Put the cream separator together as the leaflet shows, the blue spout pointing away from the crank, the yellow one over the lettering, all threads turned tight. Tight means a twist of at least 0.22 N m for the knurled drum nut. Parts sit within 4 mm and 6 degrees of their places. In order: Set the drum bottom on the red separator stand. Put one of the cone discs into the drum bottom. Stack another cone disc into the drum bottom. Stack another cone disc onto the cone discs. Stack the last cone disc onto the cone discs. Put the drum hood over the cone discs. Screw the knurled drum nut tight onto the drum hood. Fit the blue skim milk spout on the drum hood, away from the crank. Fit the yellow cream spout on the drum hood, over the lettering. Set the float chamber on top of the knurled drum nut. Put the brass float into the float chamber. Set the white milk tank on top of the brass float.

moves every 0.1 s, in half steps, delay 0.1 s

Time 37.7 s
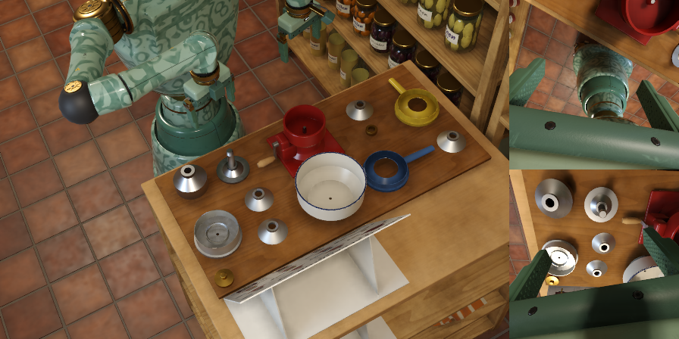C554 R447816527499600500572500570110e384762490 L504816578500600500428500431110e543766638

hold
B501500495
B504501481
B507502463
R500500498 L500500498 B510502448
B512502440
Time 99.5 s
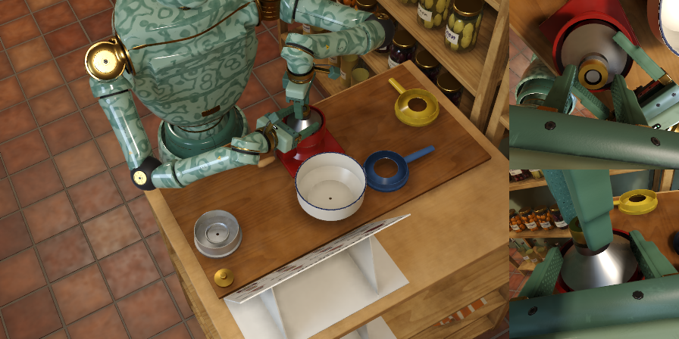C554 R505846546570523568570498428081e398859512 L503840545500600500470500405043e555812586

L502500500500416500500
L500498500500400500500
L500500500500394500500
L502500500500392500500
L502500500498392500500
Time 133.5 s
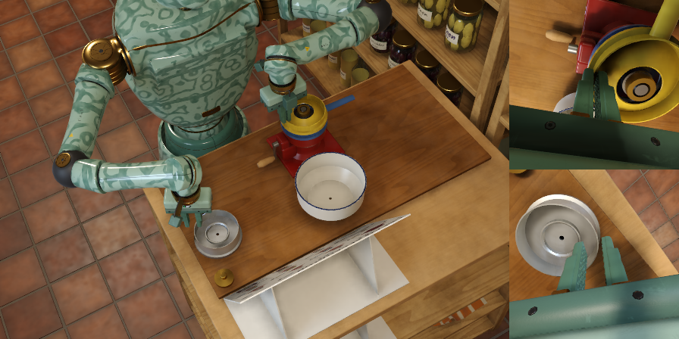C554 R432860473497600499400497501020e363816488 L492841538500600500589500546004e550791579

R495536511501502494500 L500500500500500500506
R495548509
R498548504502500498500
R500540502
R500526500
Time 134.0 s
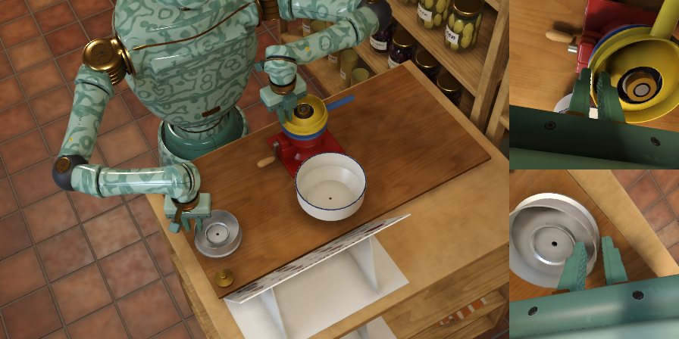C554 R431871474499600500400499501020e361824490 L492841538500600500589500546010e551792579

R498512500
hold
hold
R500498502500500500480
hold
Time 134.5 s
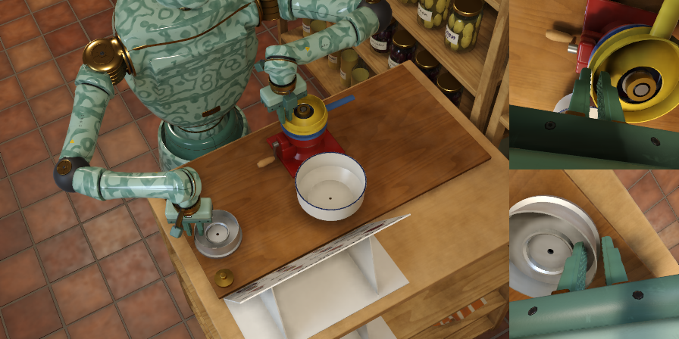C554 R431873474500600500400500501019e360825490 L492841538500600500589500546010e550792579

R500500500
R500500500
hold
hold
R500488502 L500488502
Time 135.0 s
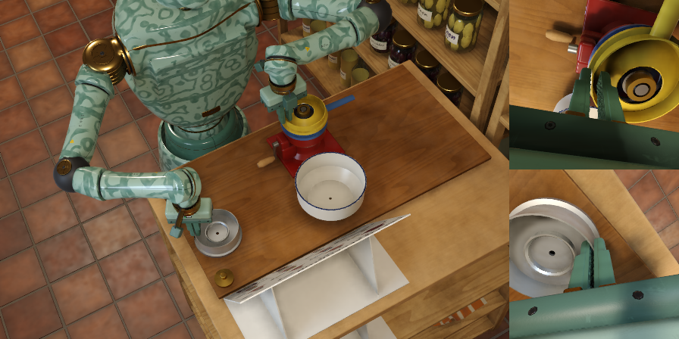C554 R431873474500600500400500501003e360825490 L492841538500600501589500546010e550792579

R500474502 L500474502
R505450506500494500500 L508462503
R509428511500490498500 L523458510
R525410525500484498500 L556462520
R542400540500480500500 L590468531
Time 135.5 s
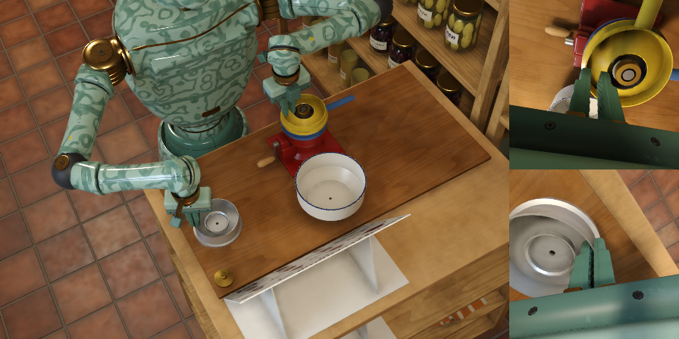C554 R432861476500600500400500496003e361819488 L496833539500600500589500546010e551787582

R558406556500476500500 L609482537
R565418565500474500500 L613494538
R570430573500472500500 L613502538
R577438576502472500500 L614506536
R581448580502470498500 L615510538
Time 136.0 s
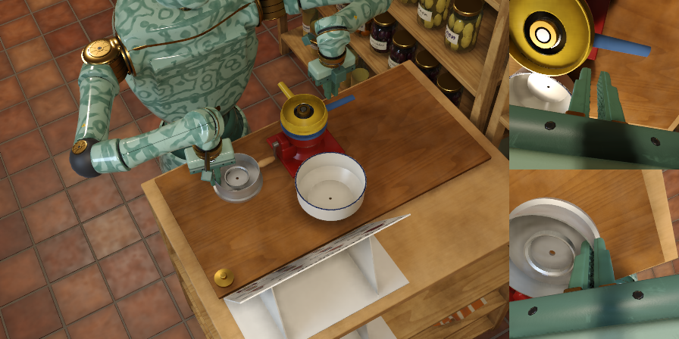C554 R449838493499600499404499472003e378804486 L525830549499600500589501546010e560791607

R581454582500470498500 L615514538
R581458582500472498500e598472528 L615514538500500496500
R581460582500472498500e596474536 L615514538
R581462584500472498500 L613516536
R583462584500474498500 L606520535
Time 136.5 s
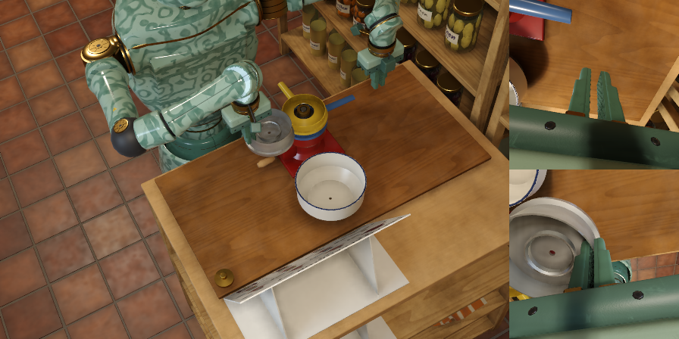C554 R472827515499600499416499446003e404794492 L556833558500600500589500546010e561798626

R583462580502476498500 L584520529
R577466578502480498500 L556518520
R561476562500486498500 L529510509
R543486542500490498500
R522494520
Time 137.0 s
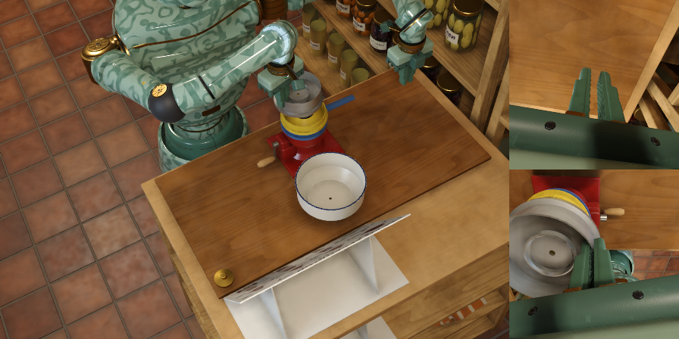C554 R492819535499600499427499432003e426785508 L573838564500600500589500546010e561801632

hold
hold
hold
R500522498
R502548496e505544489
